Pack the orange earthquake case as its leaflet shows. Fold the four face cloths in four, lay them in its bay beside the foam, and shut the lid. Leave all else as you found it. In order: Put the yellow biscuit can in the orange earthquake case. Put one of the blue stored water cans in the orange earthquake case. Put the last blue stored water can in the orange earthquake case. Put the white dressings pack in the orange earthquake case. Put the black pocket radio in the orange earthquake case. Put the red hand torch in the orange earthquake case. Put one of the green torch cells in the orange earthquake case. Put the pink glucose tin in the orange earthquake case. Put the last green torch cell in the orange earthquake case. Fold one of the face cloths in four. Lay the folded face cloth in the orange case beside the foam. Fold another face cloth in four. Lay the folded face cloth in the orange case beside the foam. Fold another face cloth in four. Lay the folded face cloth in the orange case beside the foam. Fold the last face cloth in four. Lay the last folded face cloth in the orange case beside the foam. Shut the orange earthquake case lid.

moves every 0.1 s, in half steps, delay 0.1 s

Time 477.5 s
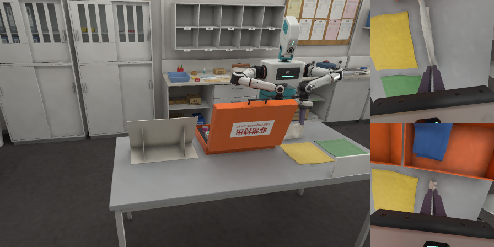C524 R662681643503599485480515597006e591604683 L710681653503599485480515597007e777596691

R492530532489500498500 L493530533489500498500
R492528532489500498500 L493528533489500498500
R491530534489500498500 L493528533489500498500
R491530534489500498500 L493530533489500498500e481500496
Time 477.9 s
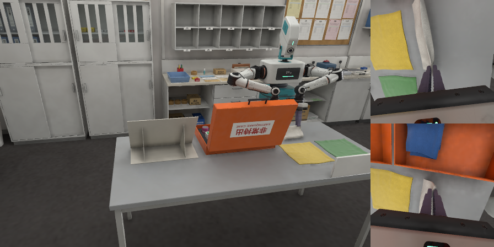C524 R660687651505597476481524595005e586606687 L709687661504597476481524595007e776597691

R493530533489500498500 L493530533491500497500e482504495
R491528534489500498500 L493528533491500497500e480512494
R491528534492500498500 L494528535491500497500e475514495
R491528534492500498500 L494530535491500497500
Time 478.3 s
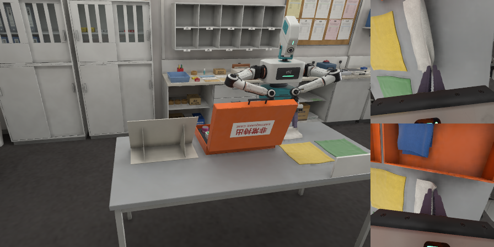C524 R659694658506595468481533593005e583610691 L707694668506595469481532593007e772598690

R494526530492500498500 L494526530491500497500
R494522528492502498500 L494522528492500498500
R494520523494500499500 L497518524494500499500
R497514517494500499500 L496514519496500498500
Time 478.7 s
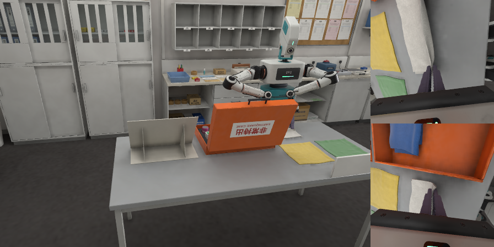C524 R657699665508592462482539590005e581614694 L706699675508592462482539590007e767602689

R498508508 L498508508497500499500
hold
hold
hold
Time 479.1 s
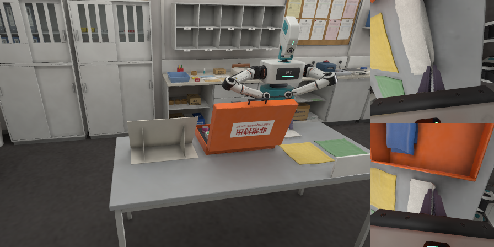C524 R657701667508591460482541589005e580616695 L706701677508591460482541590007e765604689

hold
R498500501500500500528 L501500502499500498527
hold
R499500503
hold
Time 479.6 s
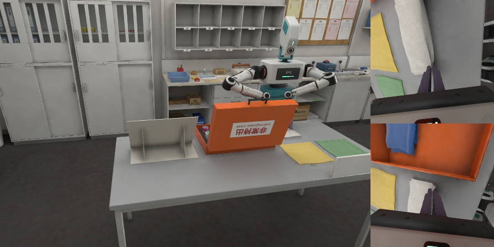C524 R657701667508591460482541590005e580616695 L706701677508591460482541590007e765604689

hold
hold
R499500503503500501500 L498500504503500501500
R497498507506500501500 L497498507506500501500
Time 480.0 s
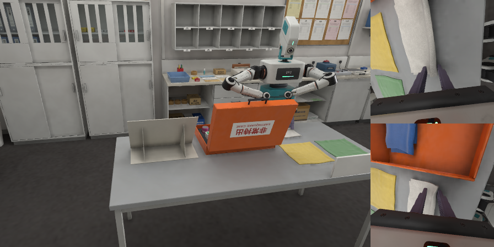C524 R657701668508591460482541590033e580616695 L706701677508591460482541589034e765604689

R498496511508500502500 L498496511508500502500
R498496516508500502500 L495496515509500503500
R497496517509500503500 L497494517511500502500
R495492518512500504500 L498492518511500502500
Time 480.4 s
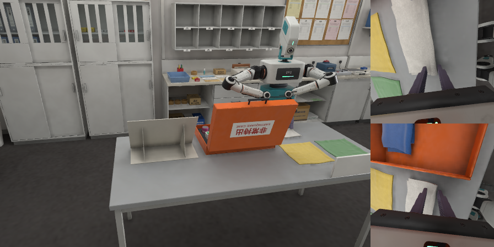C524 R656701670507593465482536592033e580615695 L705701680507593465482536592034e766604689

R497482517517500503500 L497484517514500503500
R497470514519500504500 L497470514519500504500
R496458508522500505500 L498456508522500505500
R498446501525500505500 L499444503525500505500
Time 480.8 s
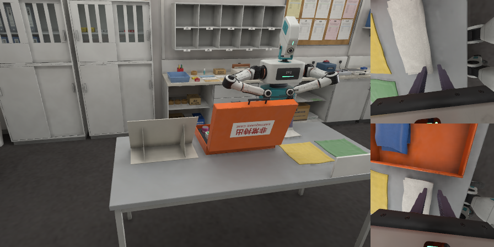C524 R656697674505597476481524595033e580612694 L705697684505597476481525595034e770602689

R502438492526500507500e516460477 L503438491528500506500
R506434480528500506500 L505434475528500506500
R507448478522500505500 L505450478522500505500
R503476491 L501476490
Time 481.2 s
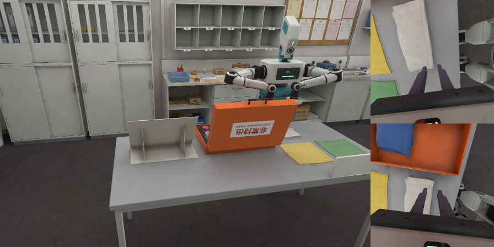C524 R656683672501600495480505598033e582604691 L705683681501600496481505598034e777597691

hold
L500500500
hold
hold
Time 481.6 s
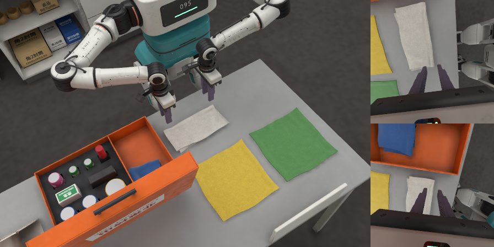C556 R458787448500600500449500586033e384710442 L501787474500600500449500586034e566704508

R506502500500508500526 L515500500500492500540
R513502501500518500500 L533500502500482500540e523488519
R519504501500528500500 L550498504500474500540e533490527
R521506501500534500500 L561496505500468500540e544496536
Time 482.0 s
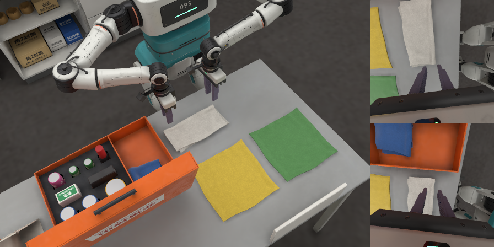C556 R460788448500600500457500590033e385710441 L506787474500600500442500581034e568703510

R521506503500536500500 L565498506500466500540e545496540
R523506502500536500500 L567500506500464500540
R523504500500536500500 L567498504500464500540
R523506500500536500500 L567496506502466500525
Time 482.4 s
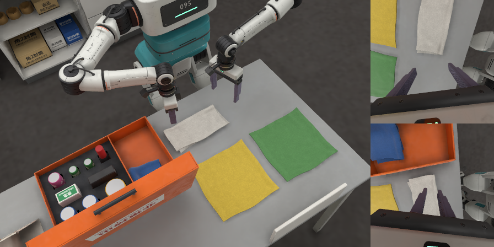C556 R465789449500600500483500599035e390711439 L520787475499600499422500563113e578702518

R523506502500536500500 L565496506501466498500
R523506502500536498500 L565498504500466498500
R523504502500536498500 L564502500500466500500
R523506502500536500500 L560504493500466500500e517498527
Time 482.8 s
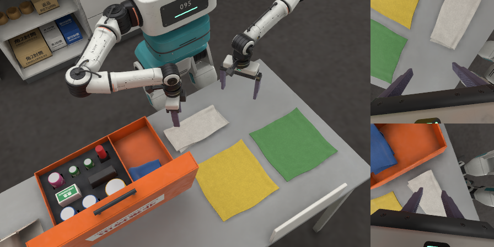C556 R470790449500600500511500599059e396712437 L535786476500600500409500541128e586702527

R523512500500536500500 L553510481502466500500
R521516501500536500500e525500494 L548514467500466500500
R523516502500536500500e523504494 L544518462500466498500
R523516502500536498500e524508496 L544516462500464498500
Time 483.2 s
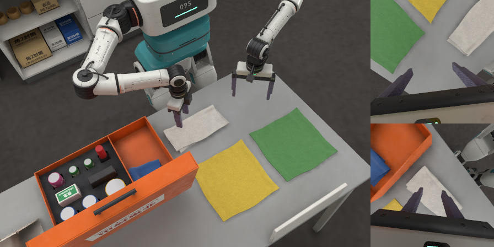C556 R475793449500600500538500592059e402713435 L546788470499600500401499515128e588703531

R521518503500536500500 L542516463500464500500
R523518500500536500500 L542518463500466500500
R523518502500534500500 L542518463500466498500
R523518502500536498500 L544516462498466499500
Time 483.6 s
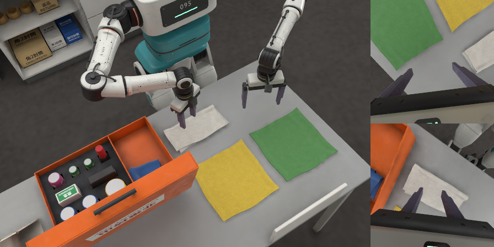C556 R480797450499600500562500578059e407715434 L556792462500600501401500488128e587706528

R523518502500536498500 L544516462498466500500
R523518502500534500500 L542516463498466500500
R521520501500532500500 L539518466500468498500e485508481
R515524500500526500500 L535514468500472498500
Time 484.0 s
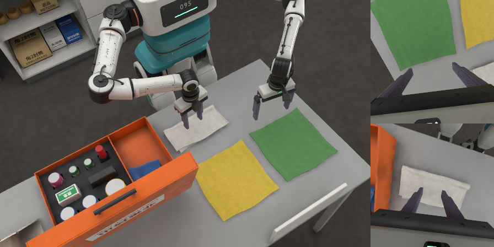C556 R485801450500600500581500559059e413718434 L565796454499600500407499463128e584710525

R506530500500514500500 L529510476500478498500
R504532501 L520508483500484500500
R502530501 L512504489498492500500
R500526500
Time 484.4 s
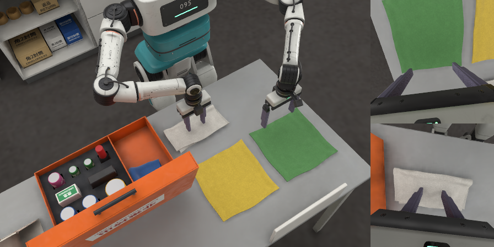C556 R487807450500600500586500551059e416721434 L570798449499600501414500449128e581712521

R500520500
R500514500 L500500500500500498500
R500508500
L500500500
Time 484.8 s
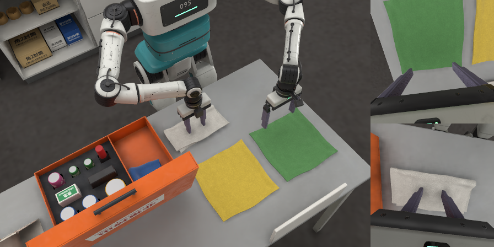C556 R487811450500600500586500551059e416723434 L571798449500600500414500449128e581712521

hold
hold
R500506500500502500493
hold
hold
